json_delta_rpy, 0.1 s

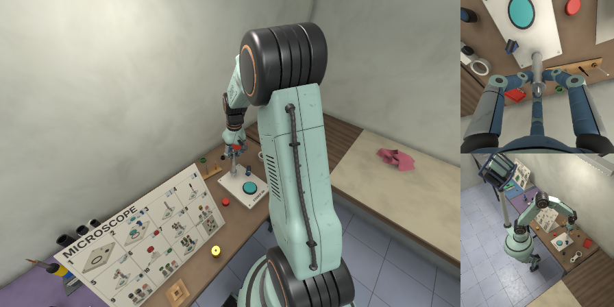R 408 -243 979, 1 0 -100, 77 63 0, 19, tips 0 -16 146, 16 9 146, -16 9 146. Base. Camera 29 153 1543, 50 -49 -72, -70 -71 0

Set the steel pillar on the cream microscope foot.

{"arm": {"position": {"x": -1.1, "y": -0.4, "z": -2.2}, "rotation": {"roll": 0.4, "pitch": -0.4, "yaw": 0.0}, "grip": 0.03}}
